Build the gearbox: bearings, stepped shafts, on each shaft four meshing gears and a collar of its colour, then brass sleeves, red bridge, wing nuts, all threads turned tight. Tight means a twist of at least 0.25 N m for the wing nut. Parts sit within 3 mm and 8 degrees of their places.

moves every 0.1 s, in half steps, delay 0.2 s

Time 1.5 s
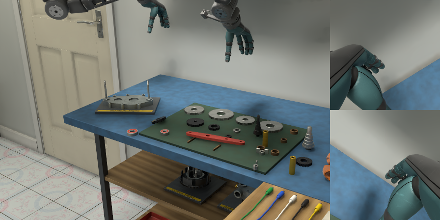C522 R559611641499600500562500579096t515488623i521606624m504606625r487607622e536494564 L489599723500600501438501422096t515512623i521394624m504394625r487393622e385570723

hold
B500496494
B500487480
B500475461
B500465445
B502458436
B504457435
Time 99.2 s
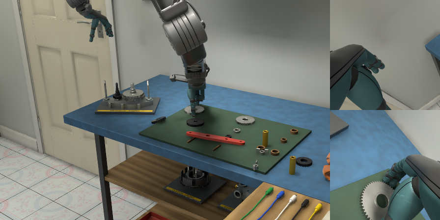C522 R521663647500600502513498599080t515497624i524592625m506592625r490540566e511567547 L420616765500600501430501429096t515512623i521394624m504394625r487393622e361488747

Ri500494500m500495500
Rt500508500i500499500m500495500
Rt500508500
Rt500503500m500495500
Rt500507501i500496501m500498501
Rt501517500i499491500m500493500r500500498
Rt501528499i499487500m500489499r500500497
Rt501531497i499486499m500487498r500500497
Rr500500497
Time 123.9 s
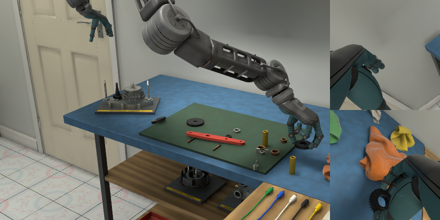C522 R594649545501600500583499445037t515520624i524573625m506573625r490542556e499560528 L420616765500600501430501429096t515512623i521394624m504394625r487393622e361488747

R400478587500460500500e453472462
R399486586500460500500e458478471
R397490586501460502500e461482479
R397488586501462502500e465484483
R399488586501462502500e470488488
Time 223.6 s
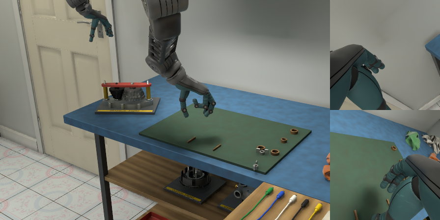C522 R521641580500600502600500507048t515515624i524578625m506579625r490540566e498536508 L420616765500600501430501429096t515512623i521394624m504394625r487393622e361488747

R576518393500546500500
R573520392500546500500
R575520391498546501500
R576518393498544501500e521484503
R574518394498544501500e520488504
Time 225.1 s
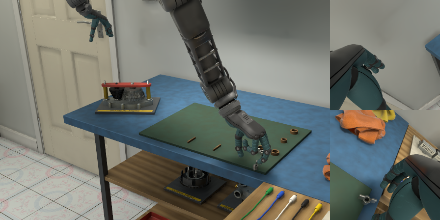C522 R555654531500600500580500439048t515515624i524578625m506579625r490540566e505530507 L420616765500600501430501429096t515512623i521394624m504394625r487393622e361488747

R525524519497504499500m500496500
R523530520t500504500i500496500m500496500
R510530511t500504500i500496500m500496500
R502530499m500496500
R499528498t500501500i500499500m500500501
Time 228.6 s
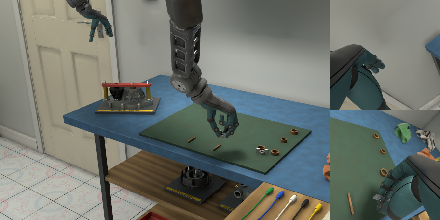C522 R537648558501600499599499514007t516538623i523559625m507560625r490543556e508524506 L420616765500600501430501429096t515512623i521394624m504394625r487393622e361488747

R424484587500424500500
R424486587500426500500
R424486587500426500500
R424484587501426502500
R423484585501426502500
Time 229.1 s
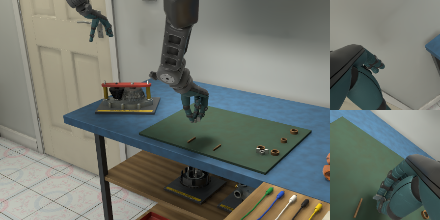C522 R515644582502600499565499576007t516538623i523559625m507560625r490543556e509525507 L420616765500600501430501429096t515512623i521394624m504394625r487393622e361488747

R427484583499428503500
R429486583499430503500
R434486580499432503500
R434488576501434502500
R434486576500436500500e540546556
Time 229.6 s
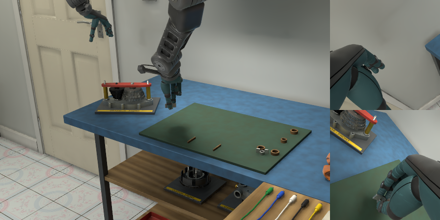C522 R496640603501600500508500600007t516538623i523559625m507560625r490543556e514531512 L420616765500600501430501429096t515512623i521394624m504394625r487393622e361488747

R430486577498432501500e533556564
R425484584499428503500e539562581
R424484587499426503500
R424482587499424503500
R421482586499424503500
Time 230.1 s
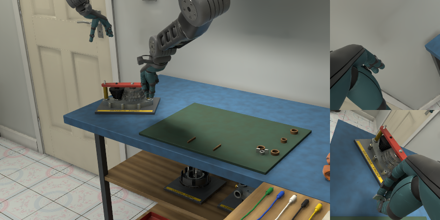C522 R479636623501600501451500587007t516538623i523559625m507560625r490543556e523544527 L420616765500600501430501429096t515512623i521394624m504394625r487393622e361488747

R422482588498424501500
R422482588498424501500
R423482590498424501500
R422482588498426501500
R422484588498426501500
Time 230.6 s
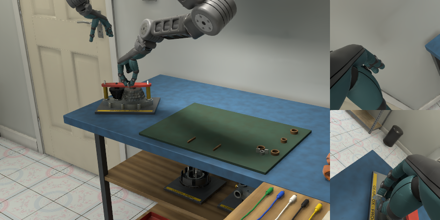C522 R459632644501600501408500539007t516538623i523559625m507560625r490543556e532557563 L420616765500600501430501429096t515512623i521394624m504394625r487393622e361488747

R422484588498426501500
R424486587500424500500
R423494585501426502500
R435510573501434502500e388508609
R460532546501454502500e400522554
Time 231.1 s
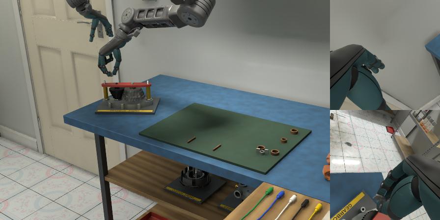C522 R440628666500600501403500475007t516538623i523559625m507560625r490543556e523560607 L420616765500600501430501429096t515512623i521394624m504394625r487393622e361488747

R483542515500474500500e432524515
R498530501
Rt501514495i499493498m499492497
Rt500510497i500495498m499494498r500500499
hold
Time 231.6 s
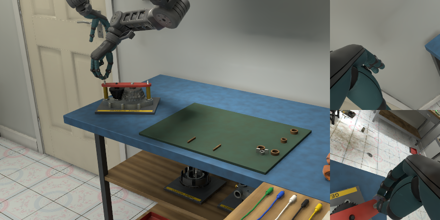C522 R433635674499600500415500448007t516538623i523559625m507560625r490543556e503563621 L420616765500600501430501429096t515512623i521394624m504394625r487393622e361488747

hold
R504502503498502505500
R506506504496502511500e494512487
R507506501496502511500
hold
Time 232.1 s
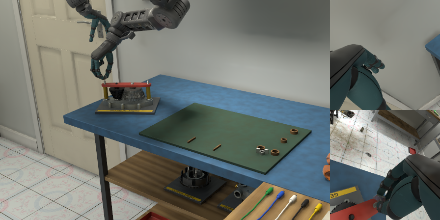C522 R433635675497600500414498449007t515537623i524559625m506559625r490543555e503564621 L420616765500600501430501429096t515512623i521394624m504394625r487393622e361488747

R500504500
R498512501e486508493
R498518501e479512492
R500518500e480512490
R502512499500512500500e489518477
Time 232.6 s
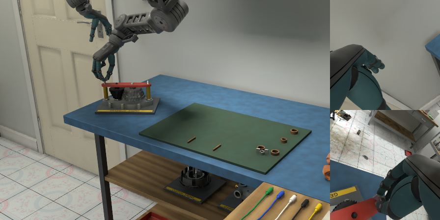C522 R433637674494600499414494449007t515537623i524559625m506559625r490543555e501566619 L420616765500600501430501429096t515512623i521394624m504394625r487393622e361488747

R500506500500528500500t501512496m500494497e501522460
R499504498500540500500t501514495i498494498m500493497
R500504500500542500500t501516494i498493498m500492496
R499504498500544500500t502517494
R499504498500542500500
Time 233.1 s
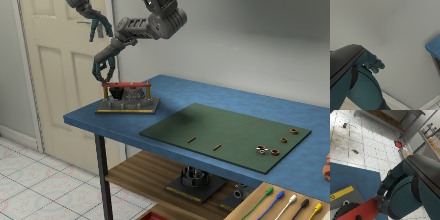C522 R433639674493600500406494467007t515537623i524558624m506559625r490543555e500570612 L420616765500600501430501429096t515512623i521394624m504394625r487393622e361488747

R500504500500530500500
R500504500
hold
hold
R500500500
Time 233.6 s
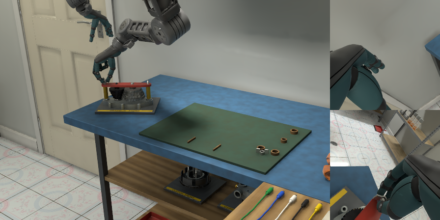C522 R434639674493600501401493490006t515538623i524558625m506560625r490543555e502573603 L420616765500600501430501429096t515512623i521394624m504394625r487393622e361488747

hold
hold
hold
R500500500
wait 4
Rt501509497i499496499m500495498
Rt500501500i500499500m500499500
Rt500498500i500502500m500502500
Rt500496500i500504500m500504500
Rt500490500i500509500m500509500r500499502
Rt500485500i500513500m500513500r500499505
Rt500488500i500509500m500508500r500499505
Rt500494500r500499505
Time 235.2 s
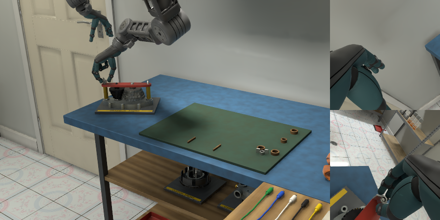C522 R434639674493600501401493490016t515533624i524563625m506565625r490543556e502573603 L420616765500600501430501429096t515512623i521394624m504394625r487393622e361488747

Rr500499505
Rr500499505
hold
hold
R496500500498500496500
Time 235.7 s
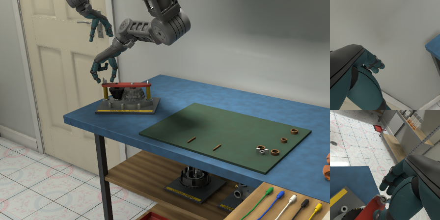C522 R434639674493600501401493490036t515522624i524572625m506573625r490541565e502573603 L420616765500600501430501429096t515512623i521394624m504394625r487393622e361488747

R484502499498500490500
R477502493498502487500
R479502479498504492500
R482502471498506496500
R476502474500506500500
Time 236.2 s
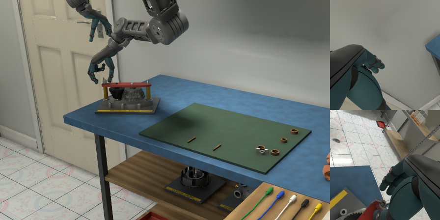C522 R431639673499600500400499491036t515522624i524572625m506573625r490541565e500573605 L420616765500600501430501429096t515512623i521394624m504394625r487393622e361488747

R466500485500506500500
R459500497500506500500t502502500
R461500512500508500500t502504500
R469500528500508500500t501505500
R482498537501506502500t500506500
